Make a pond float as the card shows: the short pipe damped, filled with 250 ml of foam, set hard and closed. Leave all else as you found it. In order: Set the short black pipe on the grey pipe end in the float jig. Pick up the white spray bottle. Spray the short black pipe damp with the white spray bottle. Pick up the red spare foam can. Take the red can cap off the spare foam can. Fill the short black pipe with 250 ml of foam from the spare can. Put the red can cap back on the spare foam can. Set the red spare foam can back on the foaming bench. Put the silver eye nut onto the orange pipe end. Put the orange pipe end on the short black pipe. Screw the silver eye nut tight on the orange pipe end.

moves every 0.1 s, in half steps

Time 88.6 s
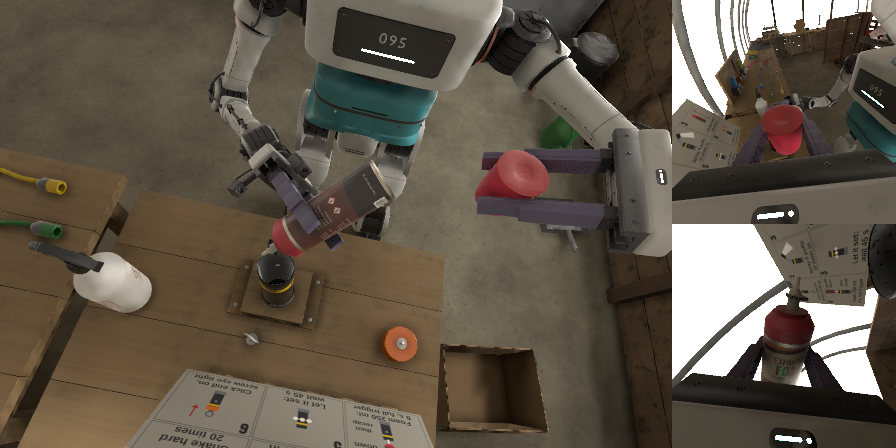C565 R510623300544466417559581499065e453681417 L553587306413542524527500596053e642610335

R475492497511498466500
R475492497513498467500
R478492497513498467500
R478494497513498467500
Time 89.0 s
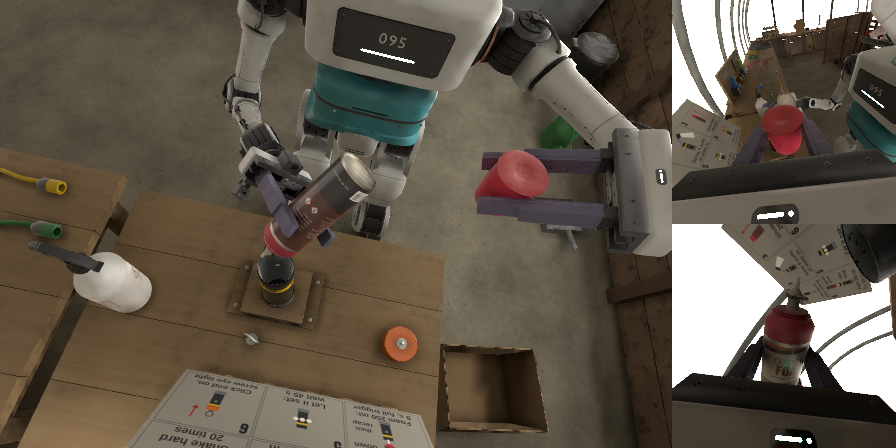C565 R504622300536464414578562507065e461684420 L553587306413542524527500596053e642610335

R478494497511498466500
R476494496511498466500
R479496496513498467500
R482496496513498467500
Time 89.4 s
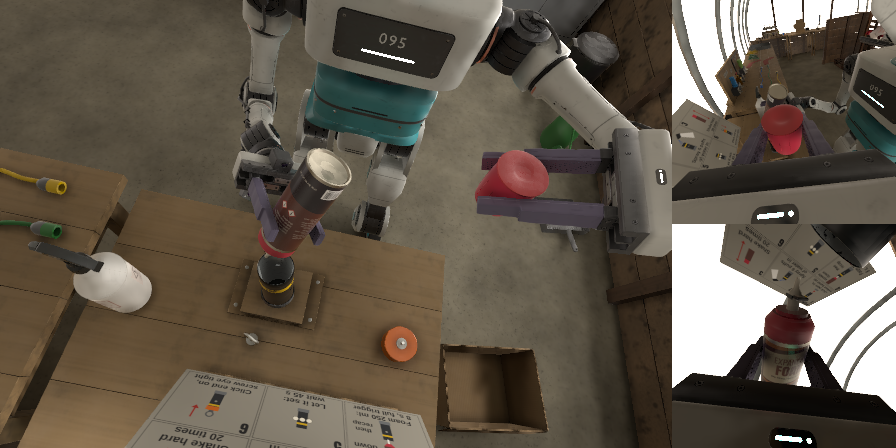C565 R499621299528464411591539513065e471686421 L553587306413542524527500596053e642610335

R482498496511498466500e565506505
R483502498510498467500e563502507
R486506498509500470500e553500507
R490514497509500475500e523500510
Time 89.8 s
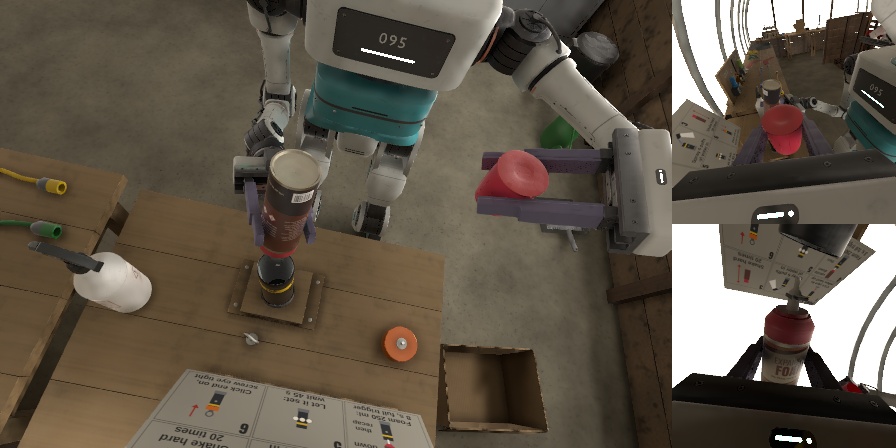C565 R495623298520465409598515516065e484687423 L553587306413542524527500596053e642610335

R496524498506498485500e497502515
R497534500502498493500e479500522
R498536501e470500523
R500522500
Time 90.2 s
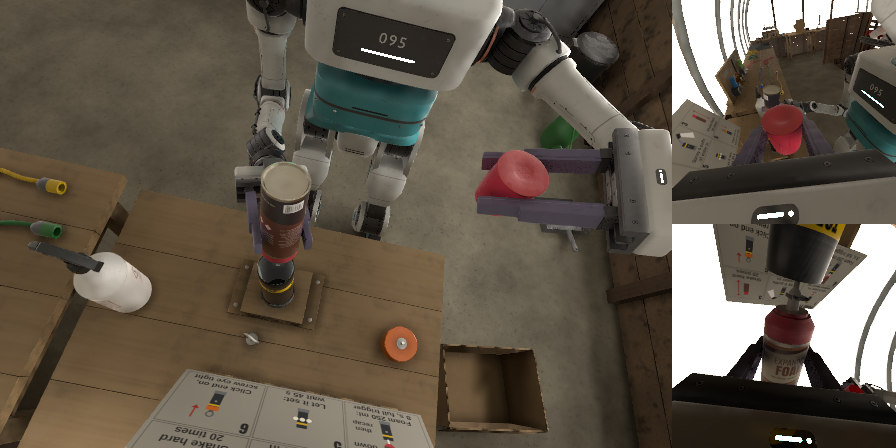C565 R495630298519465408598509517065e480687427 L553587306413542524527500596053e642610335

hold
hold
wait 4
R501498502
R501496502
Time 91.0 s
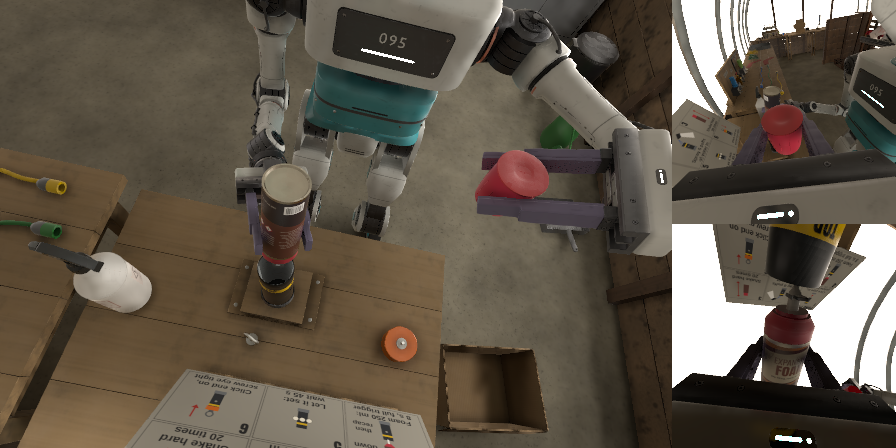C565 R495630298519466408598509517065e479687428 L553587306413542524527500596053e642610335

hold
hold
hold
R503502500499500498500
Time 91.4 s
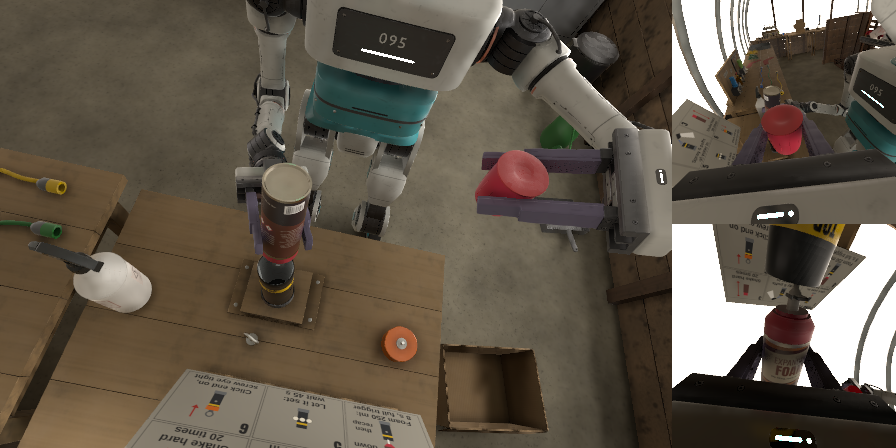C565 R495630298519465408598509517065e480687428 L553587306413542524527500596053e642610335

R504508502
R501508502
R500504500
hold
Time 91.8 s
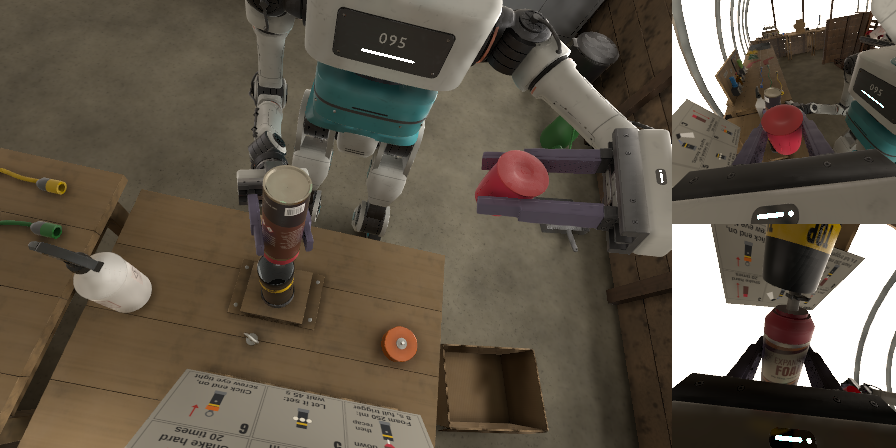C565 R495632298519465408598509517065e478687429 L553587306413542524527500596053e642610335

hold
hold
R500528500
R500552500
R500550500
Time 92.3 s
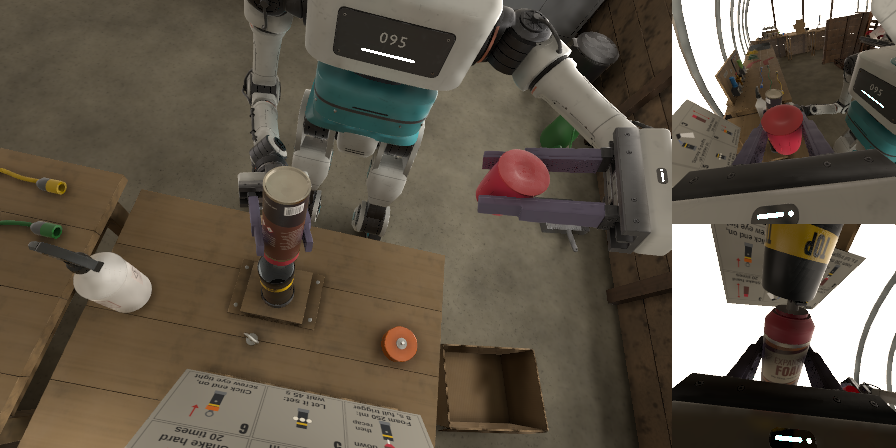C565 R495634299518462409598508516065e471686430 L553586306413542524527500596053e642610335

hold
hold
hold
R502546493
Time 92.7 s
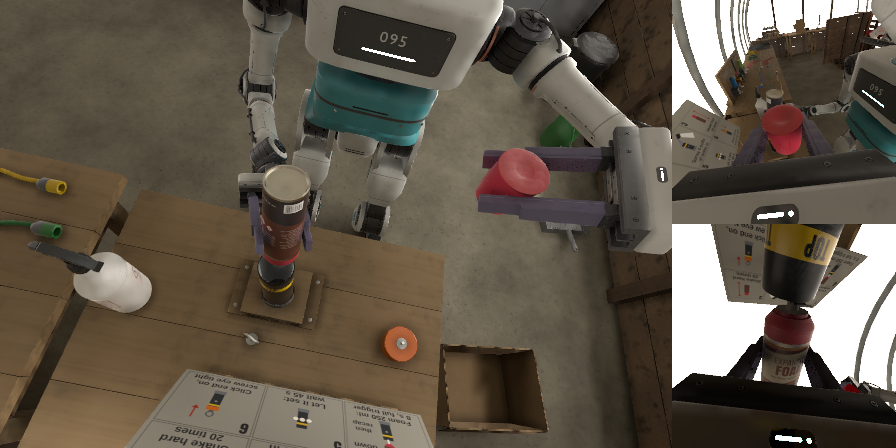C565 R495634299518461410598509516065e470686430 L553586307413542524527500596053e642610335

hold
hold
hold
hold
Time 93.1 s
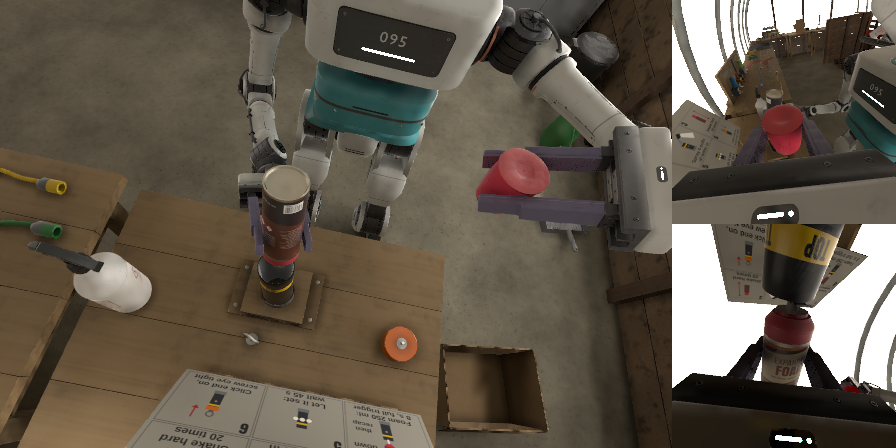C565 R495634299518461410598509516065e470686429 L553586307413542524527500596053e642610335

hold
hold
hold
hold
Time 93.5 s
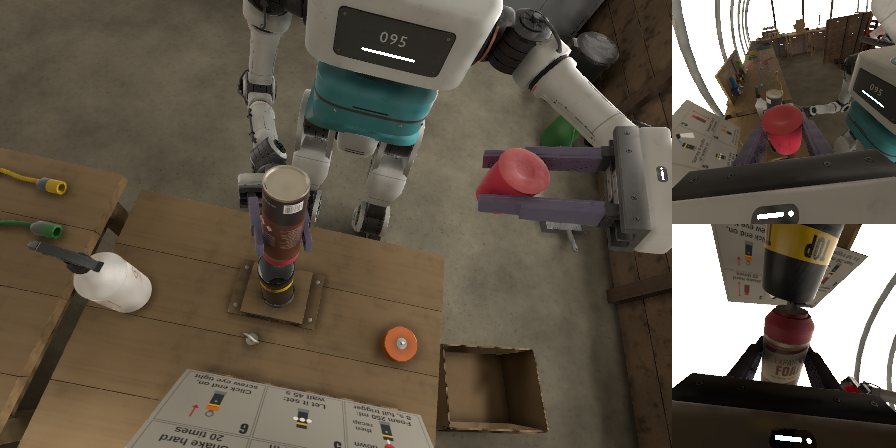C565 R495634299518461410598509516065e470686429 L553586307413542524527500596053e642610335

hold
hold
hold
hold
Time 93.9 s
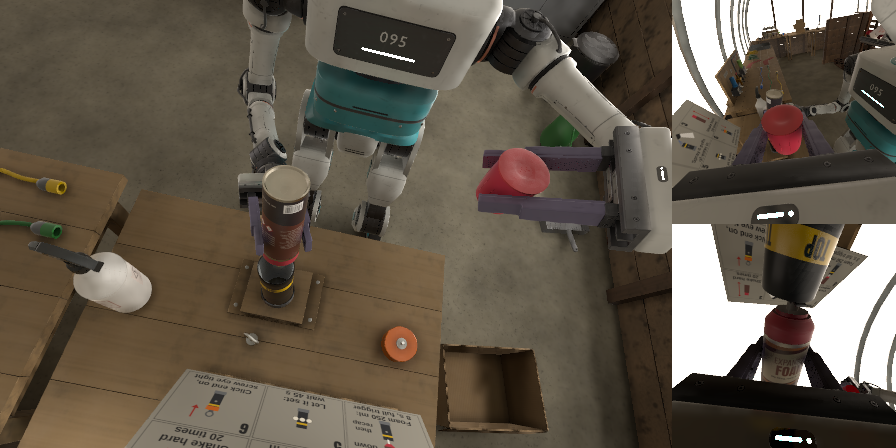C565 R495634299518461410598509516065e470686429 L553586307413542524527500596053e642610335

hold
hold
hold
hold
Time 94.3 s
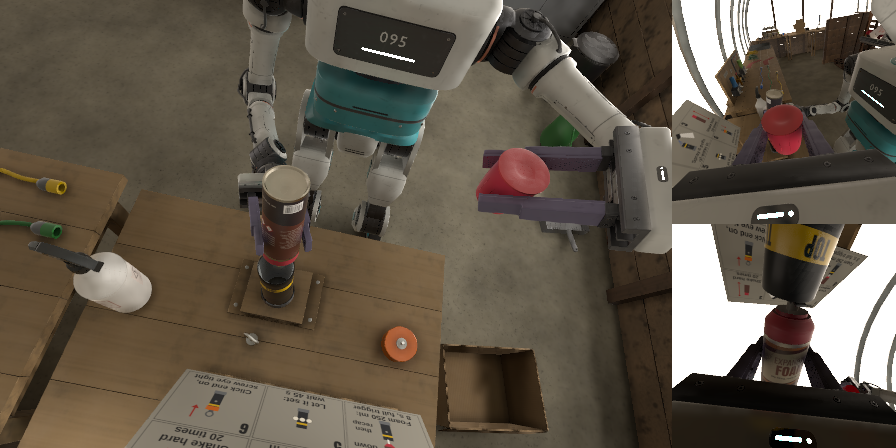C565 R495634299518461410598509516065e470686429 L553586307413542524527500596053e642610335

hold
hold
hold
hold
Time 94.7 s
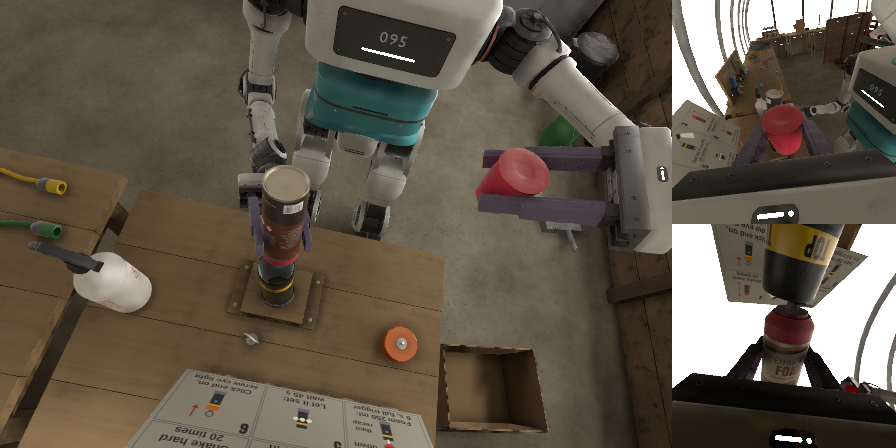C565 R495634299518461410598509516065e470686429 L553586307413542524527500596053e642610335

hold
hold
hold
hold
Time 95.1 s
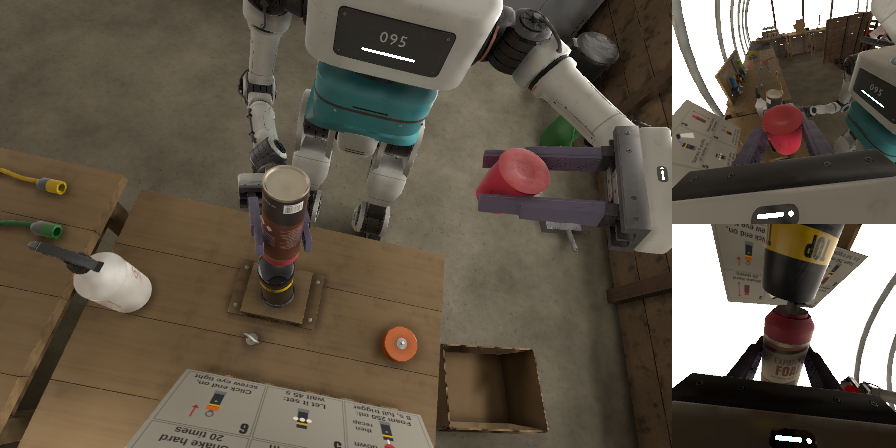C565 R495634299518461410598509516065e470686429 L553586307413542524527500596053e642610335

hold
hold
hold
hold
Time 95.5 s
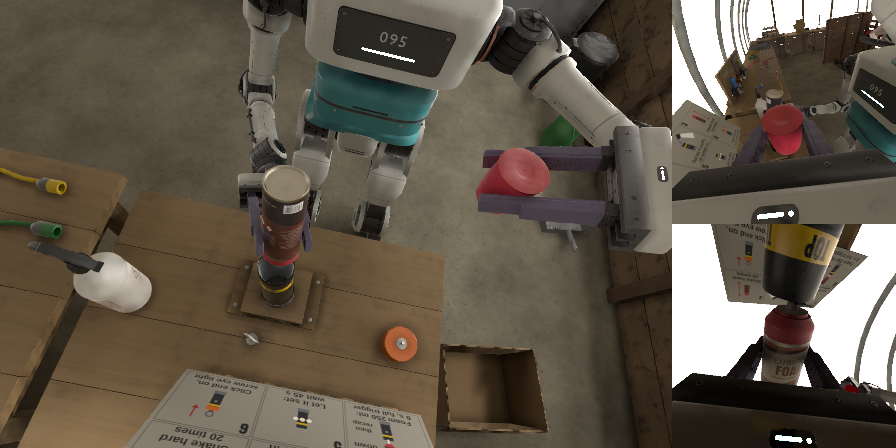C565 R495634299518461410598509516065e470686429 L553586307413542524527500596053e642610335

hold
hold
hold
hold
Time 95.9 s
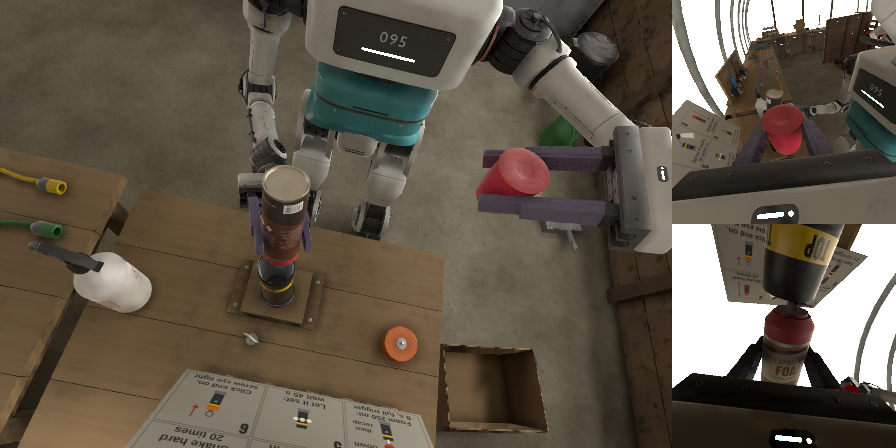C565 R495634299518461410598509516065e470686429 L553586307413542524527500596053e642610335

hold
hold
hold
hold
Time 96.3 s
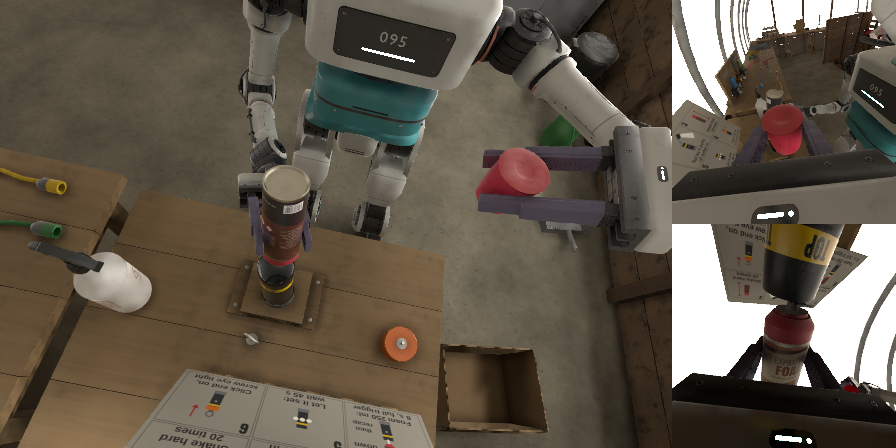C565 R495634299518461410598509516065e470686429 L553586307413542524527500596053e642610335

hold
hold
hold
hold
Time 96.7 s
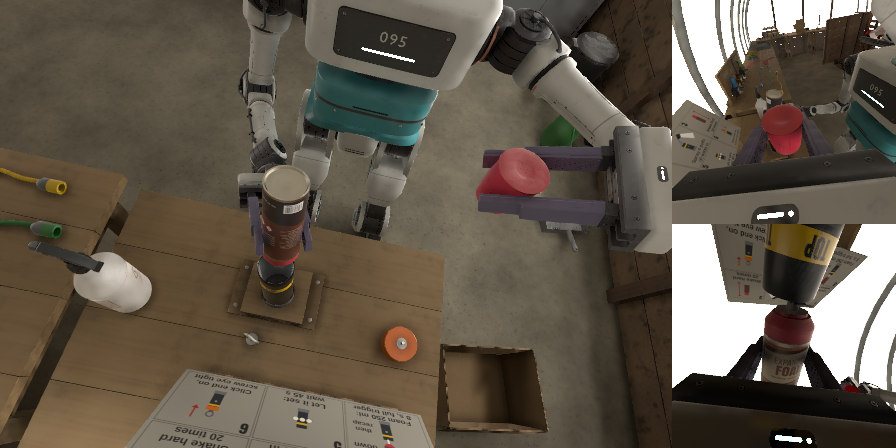C565 R495634299518461410598509516065e470686429 L553586307413542524527500596053e642610335

hold
hold
hold
hold
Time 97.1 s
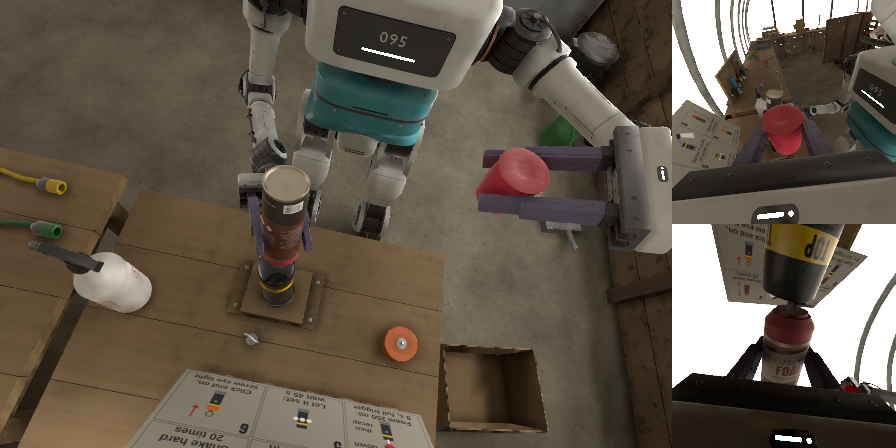C565 R495634299518461410598509516065e470686429 L553586307413542524527500596053e642610335

hold
hold
hold
hold
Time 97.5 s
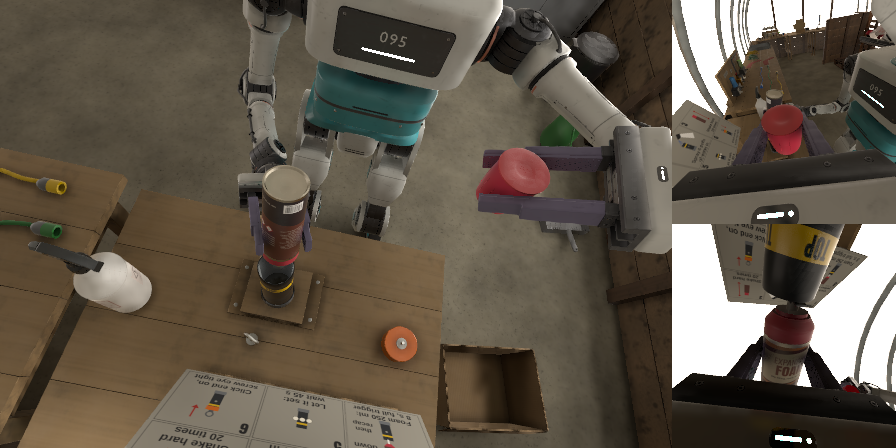C565 R495634299518461410598509516065e470686429 L553586307413542524527500596053e642610335

hold
hold
hold
hold
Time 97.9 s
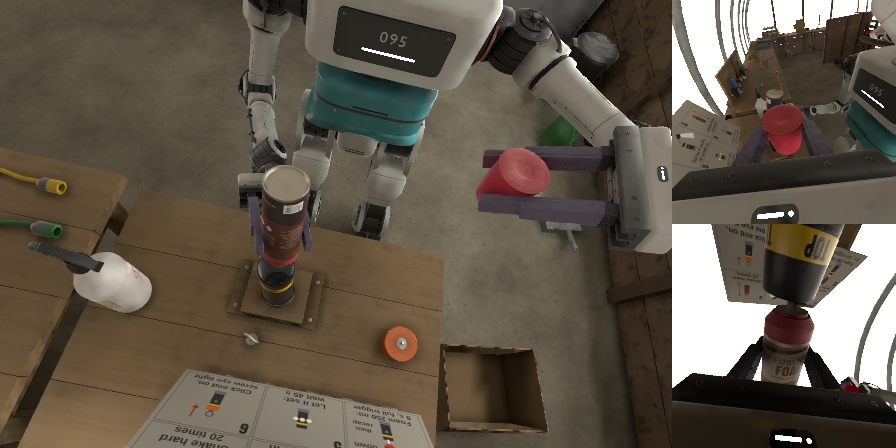C565 R495634299518461410598509516065e470686429 L553586307413542524527500596053e642610335

hold
hold
hold
hold
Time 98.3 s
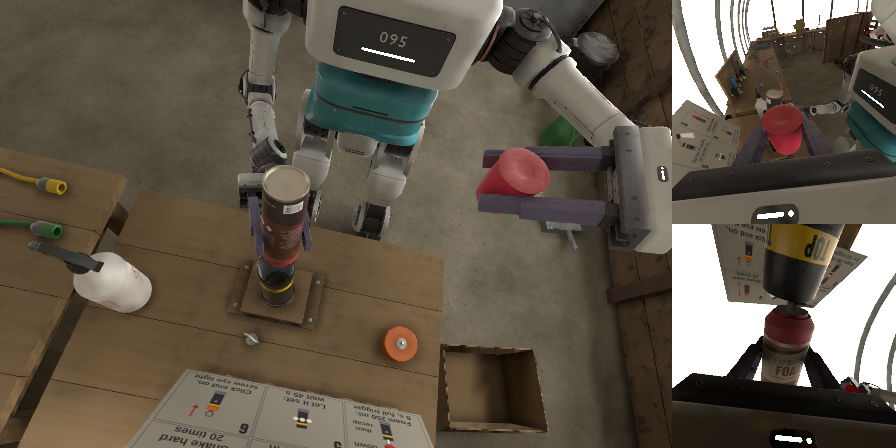C565 R495634299518461410598509516065e470686429 L553586307413542524527500596053e642610335

hold
hold
hold
hold
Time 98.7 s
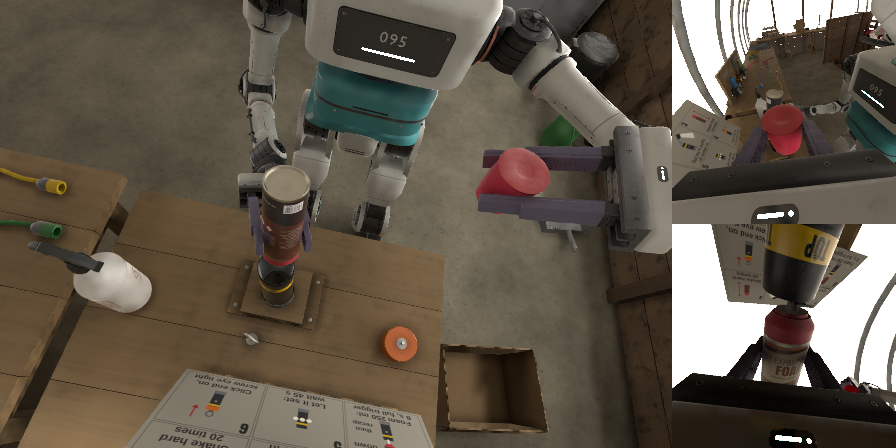C565 R495634299518461410598509516065e470686429 L553586307413542524527500596053e642610335

hold
hold
hold
hold
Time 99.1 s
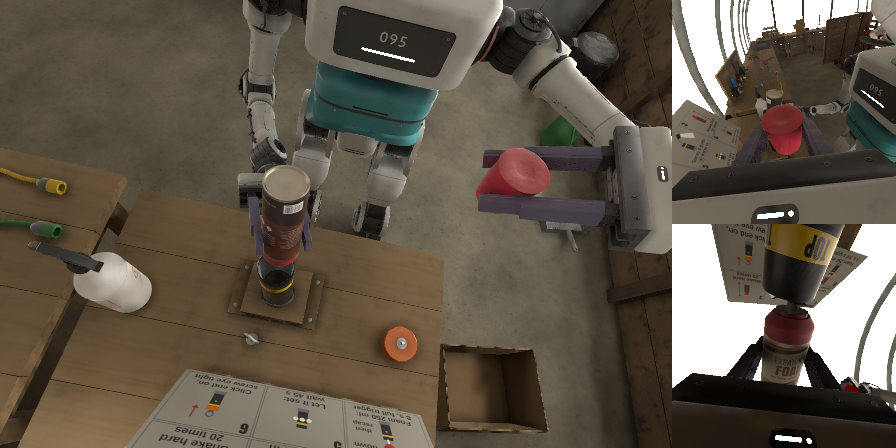C565 R495634299518461410598509516065e470686429 L553586307413542524527500596053e642610335

hold
hold
hold
hold
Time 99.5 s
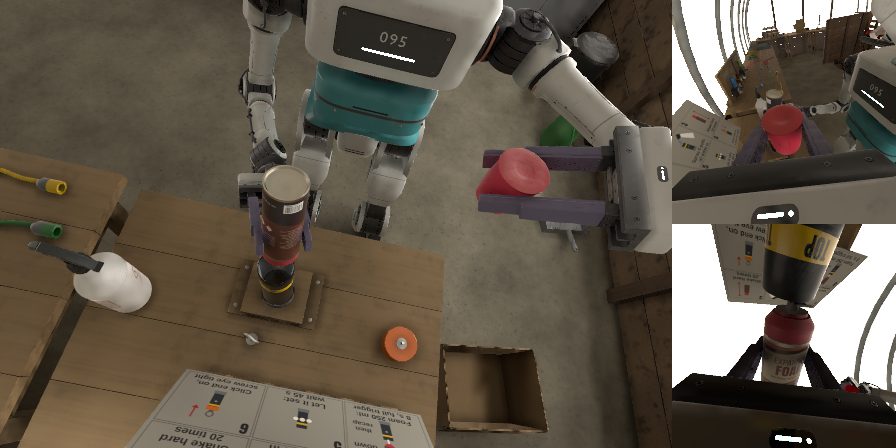C565 R495634299518461410598509516065e470686429 L553586307413542524527500596053e642610335

hold
hold
R504540495
R504506495
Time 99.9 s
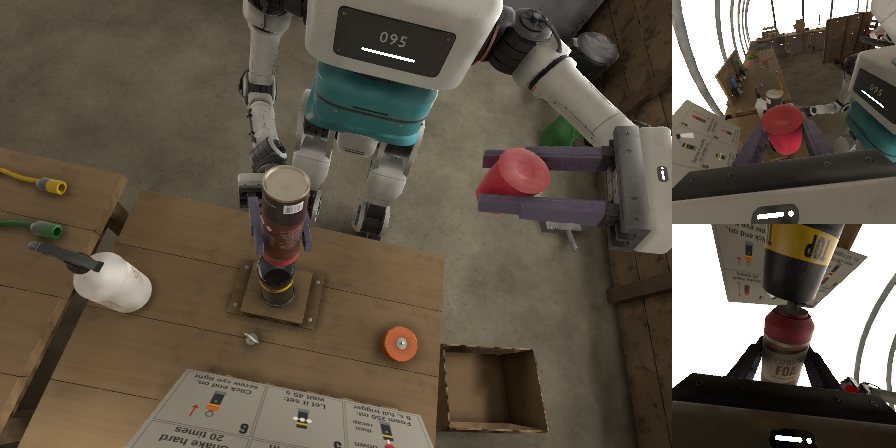C565 R495634299518461410598509516065e470686429 L553586307413542524527500596053e642610335

R504474495
R502472499
hold
hold
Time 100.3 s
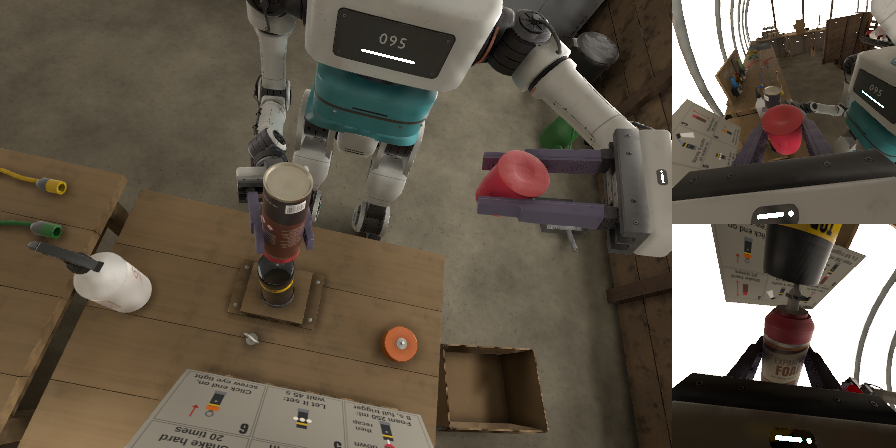C565 R495630299519465408598509517065e480687428 L553586306413542524527500596053e642610335

hold
hold
hold
hold
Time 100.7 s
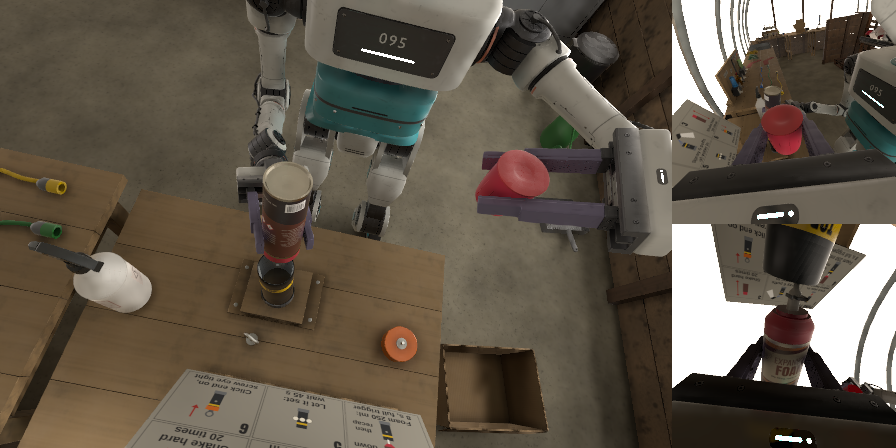C565 R495630299519465408598509517065e480687428 L553586306413542524527500596053e642610335

hold
hold
R500478500498500501500
R500458500496500505500
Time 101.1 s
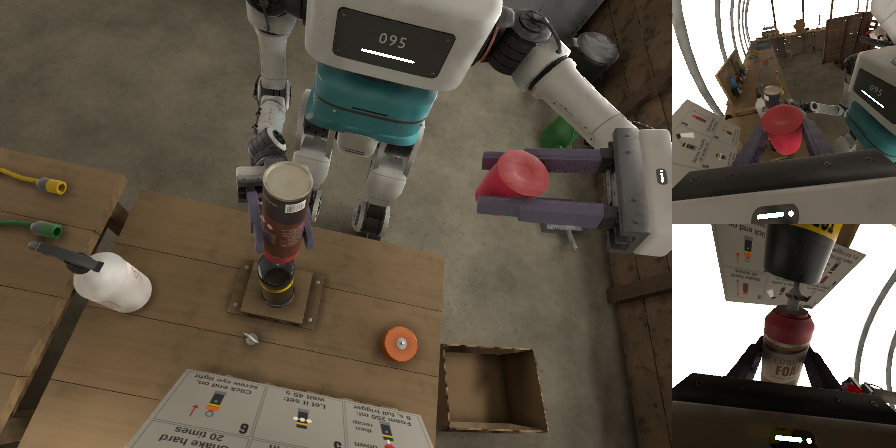C565 R495628298519465409598509517065e481687427 L553586306413542524527500596053e642610335

R504464502492502516500
R508480501488504527500
R511490501486502531500
R514492502487502533500
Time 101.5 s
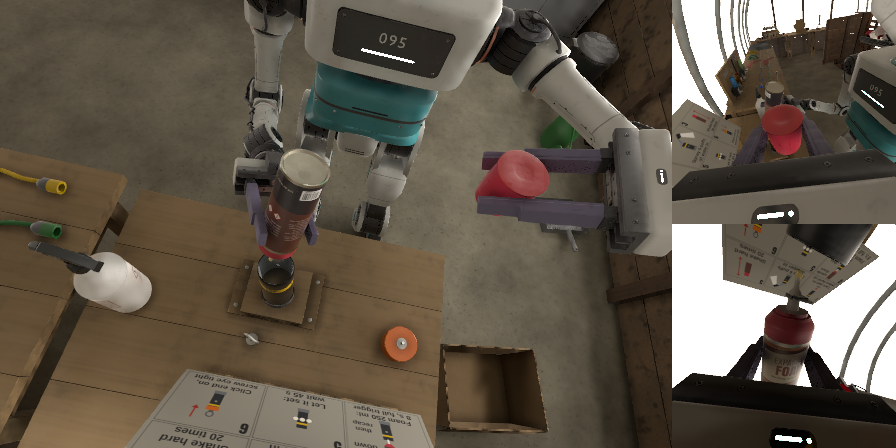C565 R497623299524461411595528514065e473686423 L553586306413542524527500596053e642610335

R520496502487502533500
R524496502485502532500
R525498503486502534500
R525500503487502533500
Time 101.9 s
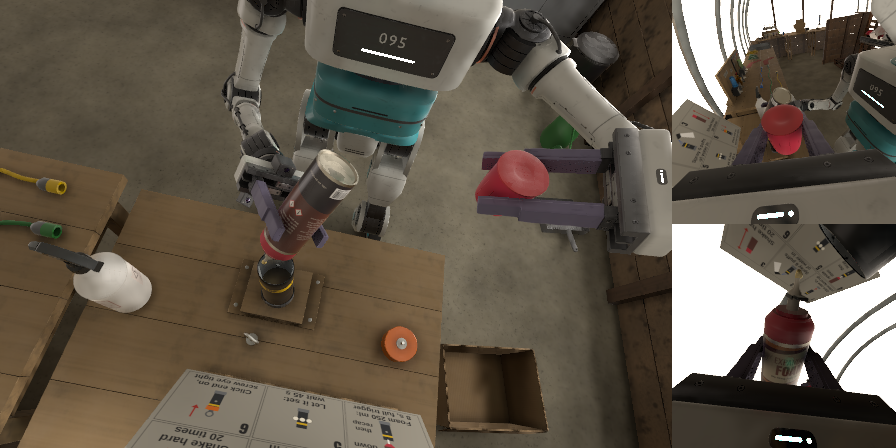C565 R502622299533459415584553507065e459683421 L553586306413542524527500596053e642610335

R528500504487502533500
R528500501486504534500
R528502501486502531500
R528504504486502531500
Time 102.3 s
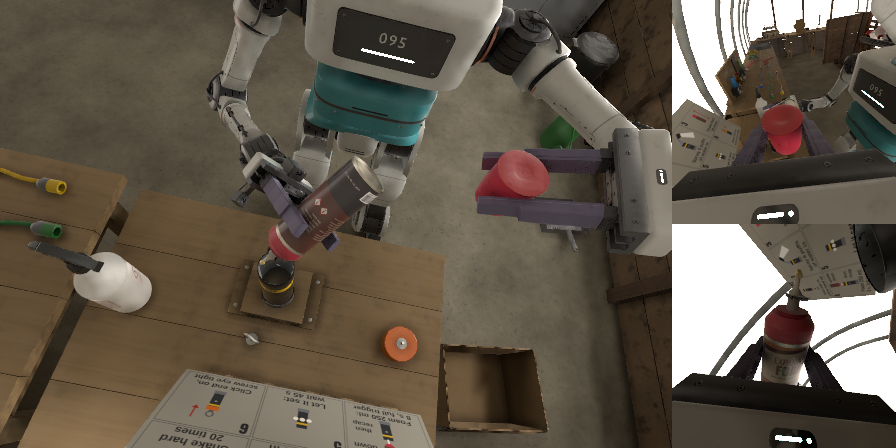C565 R508623300542460419568573499065e451680417 L553586306413542524527500596053e642610335

R528502504487502533500
R530502502487502533500
R528502504487502533500
R528502504487502533500
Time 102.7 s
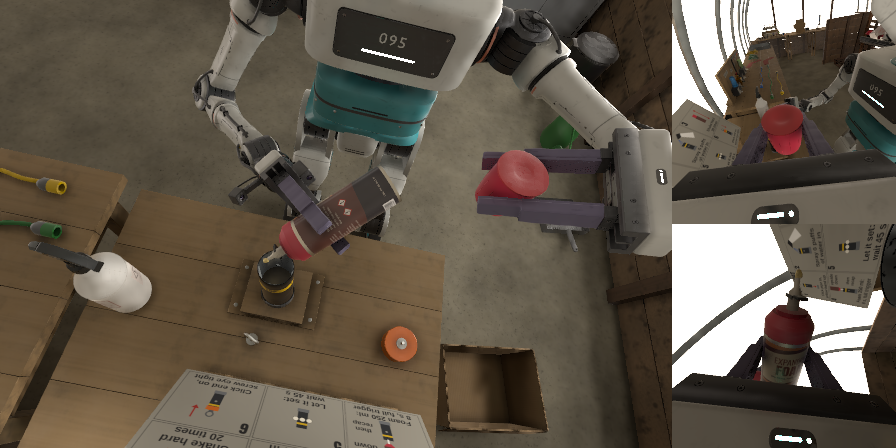C565 R515624300551464422547588489065e445677413 L553587306413542524527500596053e642610335

R528500504487502533500
R525502503487502533500
R524502502486502531500
R524502502486502531500
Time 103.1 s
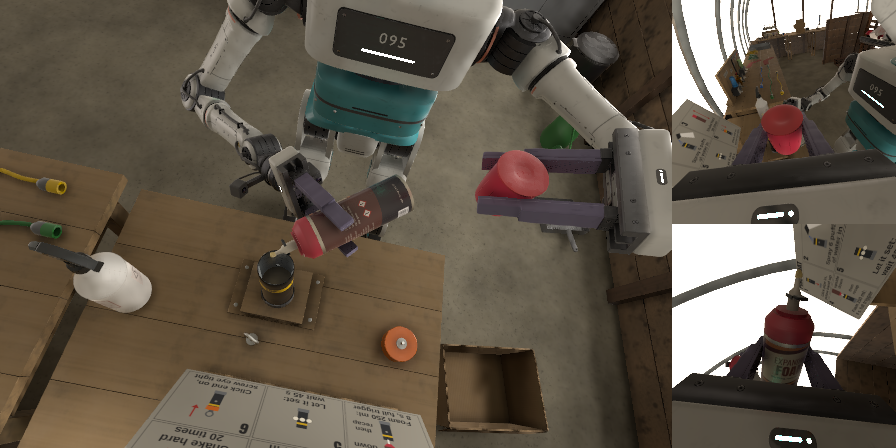C565 R520625301558470424522595479065e439673408 L553587306413542524527500596053e642610335

R522502503487502533500
R521500504487502533500e479478476
R520500502487502533500e482478476
R521500501487502533500e482476474
